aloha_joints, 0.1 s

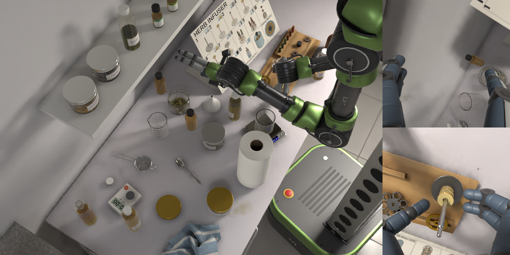R joints -52 6 73 -43 -93 -73, 379 25 44, 4 -8 -100, -62 78 -9, 49, tips 0 -33 130, 12 33 131, -12 33 132. L joints 22 -10 122 21 -84 4, 550 335 305, 92 14 -36, -27 -43 -86, 126, tips 0 75 145, 12 -74 147, -12 -74 147. Torso joints 751. Base. Camera -200 951 1588, 39 -30 -87, -68 -74 -5
[0.381, -0.181, 2.122, 0.369, -1.463, 0.062, 1.00, 0.000, 0.075, 0.145, 0.012, -0.074, 0.147, -0.012, -0.074, 0.147, -0.912, 0.097, 1.280, -0.750, -1.618, -1.274, 0.39, 0.000, -0.033, 0.130, 0.012, 0.033, 0.131, -0.012, 0.033, 0.132, 0.751, 0.000, 0.000, 0.000]

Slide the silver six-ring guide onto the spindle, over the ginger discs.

[0.381, -0.182, 2.122, 0.369, -1.463, 0.062, 1.00, 0.000, 0.075, 0.145, 0.012, -0.074, 0.147, -0.012, -0.074, 0.147, -0.908, 0.067, 1.438, -0.756, -1.709, -1.359, 0.39, 0.000, -0.034, 0.130, 0.012, 0.033, 0.131, -0.012, 0.033, 0.132, 0.751, 0.000, 0.000, 0.000]
